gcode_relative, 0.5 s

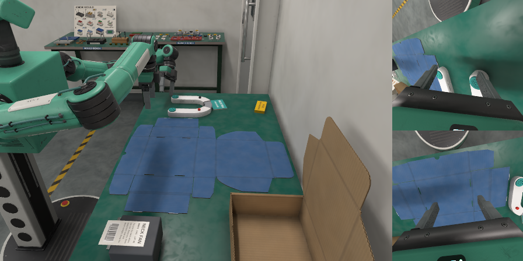R 510 59 212, 0 0 -100, 0 100 0, 86. L 510 450 73, -7 -58 -81, 37 74 -56, 87. Base. Camera 739 -917 687, -5 85 -53, 100 5 -1

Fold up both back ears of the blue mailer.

T1 G91 G1 X56.1 Y-91.6 Z-40.4 A0.2 B-0.2 C-0.4 S53.4
T2 G91 G1 X60.2 Y-63.3 Z0.2 A10.3 B0.4 C6.2 S52.9
